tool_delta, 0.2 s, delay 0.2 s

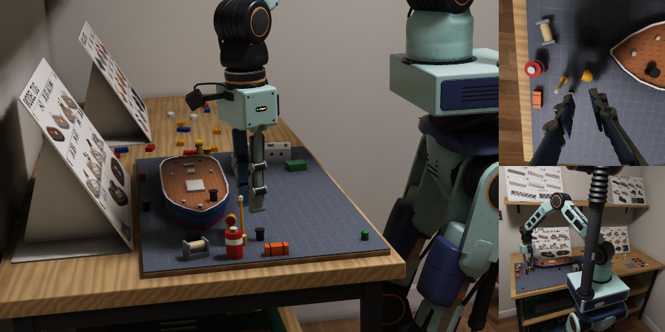R -15 420 1271, 0 100 0, -47 0 88, 27. Base. Camera 1321, -1 28 96, 100 4 0

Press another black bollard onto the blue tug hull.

R498477519501500500500 B500500500
